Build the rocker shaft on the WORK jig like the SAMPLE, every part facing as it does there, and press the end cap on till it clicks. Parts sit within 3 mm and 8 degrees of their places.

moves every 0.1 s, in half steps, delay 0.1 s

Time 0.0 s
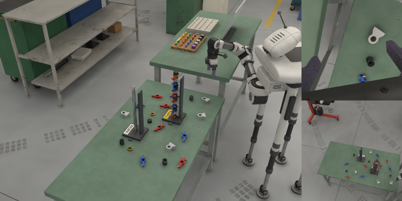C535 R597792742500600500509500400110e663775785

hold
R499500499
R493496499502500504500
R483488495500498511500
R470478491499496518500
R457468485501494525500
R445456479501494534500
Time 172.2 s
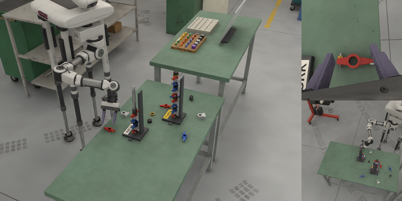C535 R426821648485576437402499522057e349765709

R501502499513460498500
R501502501514460499500
R500502500514460499500
R501500499513460501500
R500502497511460502500
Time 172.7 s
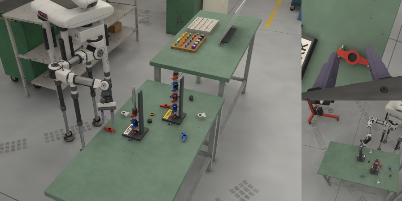C535 R427821648507583445401499487044e340764715

R501500499510460504500
R500500497510460504500
R500500494510458504500
R497502492507458504500
R497500489503458503500
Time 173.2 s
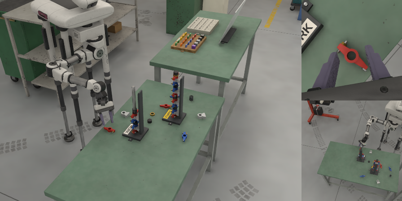C535 R427821647521588458411500454044e337762718

R497500489500458500500
R497498489497458497500
R497498494494460495500
R497496497494460492500
R499494501493460490500
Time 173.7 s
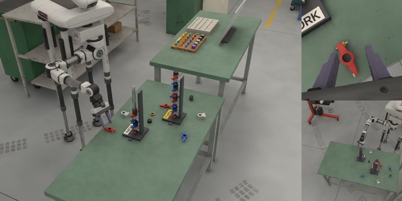C535 R426821645535588468433500426044e335766720

R499494504492460488500
R499494507491460486500
R498494509492462485500
R496494510494462483500
R499496513497462483500
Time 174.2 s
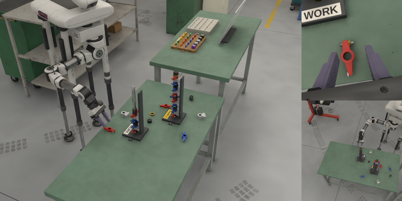C535 R426820646554581478462500408044e331775724

R498496511495464485500
R500500511497468486500
R507518507498476487500
R517536505500482492500
R520542502500490494500
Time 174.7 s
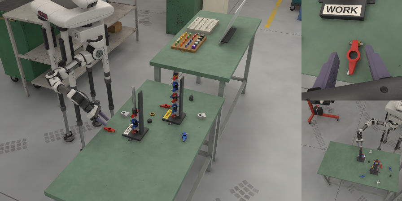C535 R426820649569572493489500401044e332785725

R516534501
R508520500500500500500
hold
hold
hold
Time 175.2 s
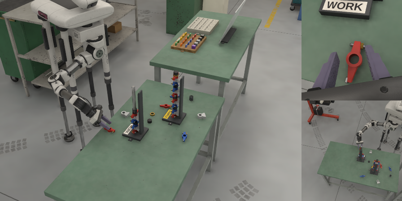C535 R429827649570571496494500400044e335790724

R503512500
R507524498
R507530498
R501526499500500500460
R499516499500500500460
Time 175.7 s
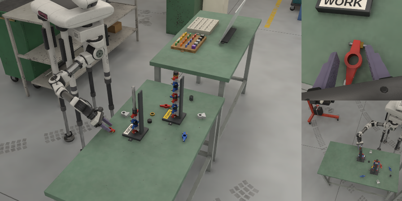C535 R430831649570571496494500400044e336792724

R500510500500500500460
hold
R500502500500500500460
R500500500500500500471
hold
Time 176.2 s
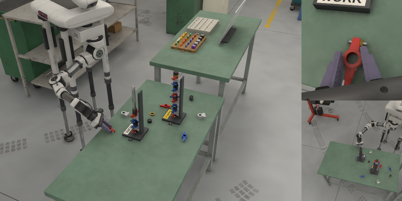C535 R430833649570571496494500400029e336793724

R500500500
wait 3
R500484500
R500466500
R501444499
R504432496500504500500
R515428487500512500500
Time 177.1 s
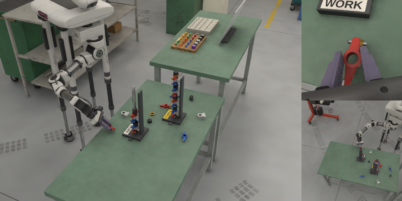C535 R430827649570571496494500400029e335790724

R526430475499522499500
R535428465499530499500
R539424457500536500500
R541422453500540500500
R539422452500540500500
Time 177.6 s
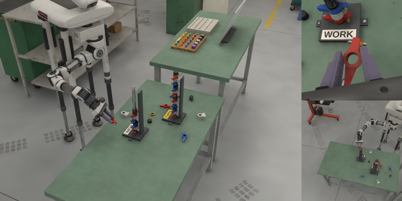C535 R436810642568571482475500403029e337778719

R534424452499540499500
R528422452499540499500
R522426452499540499500
R518428457500540500500
R515430473500540500500
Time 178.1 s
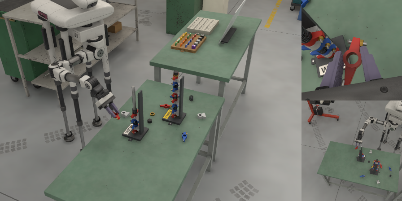C535 R444791630558571460443500418029e344760713

R515430490500540500500
R516432506499540499500
R518434519500540500500
R518434528500540500500
R518434533500540500500e534446502
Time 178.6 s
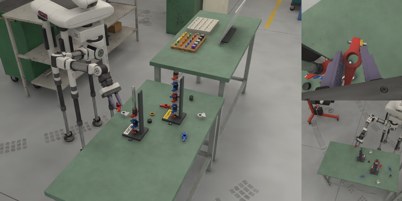C535 R448774627540571442419499442029e350741712

R518434539500540500500e538472491
R520434543500540500500e543490483
R520432546500540500500e553492478
R520434549500540500500e561496475
R520436549500540500500e564488481
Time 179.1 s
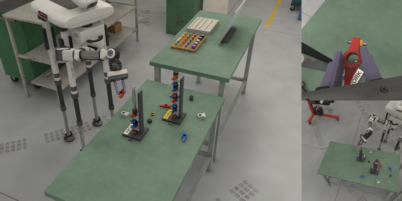C535 R453757637518571432404499473029e360733710

R522442547500538500500e566470490
R530452533500534500500
R537466516500526500500
R546486491500518500500
R547500476500510500500
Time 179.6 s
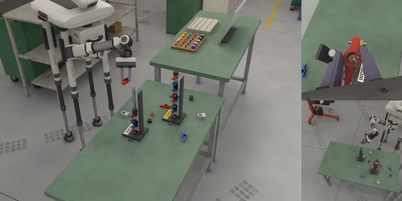C535 R460743646497571429400499503029e377727708

R541508473
R529508478
R515506487
hold
hold
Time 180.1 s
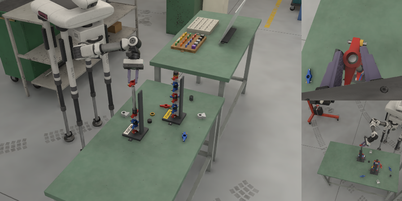C535 R468744641494571430400499508029e388726706

hold
R501504496500504500500
R502510491500508500500
R504514493
R501514496
R500516500
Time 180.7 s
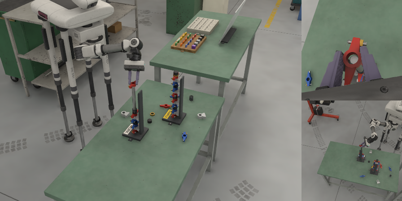C535 R469746639491571430401499511029e390727705

R499522501
R500542500
R500568500
R500594500
R501610501
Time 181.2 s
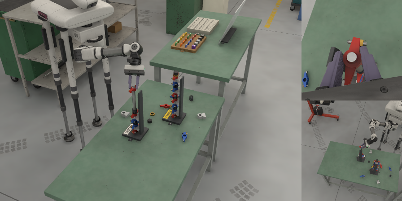C535 R469755639491571430401499511029e388731704

R500614500
R501608501
R500584500
R500560500
R500534500
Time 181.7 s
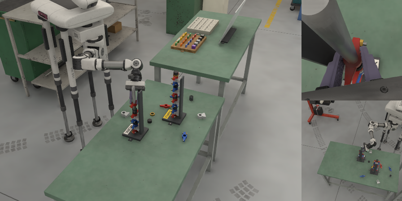C535 R469781640491571430401499511029e385742700

R501518501500500500510
R500508500500500500508
hold
hold
hold
